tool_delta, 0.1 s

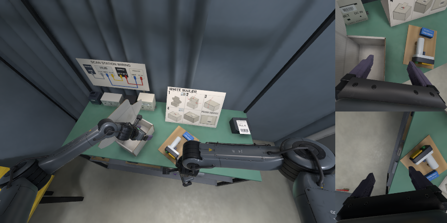R 73 729 100, -4 100 2, -30 -3 95, 94. L -148 743 335, 30 87 38, 78 0 -63, 94. Base. Camera 940, 0 83 56, 100 0 0

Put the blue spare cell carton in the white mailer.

R497500499500500500500 L503502501500500500500 B506489458
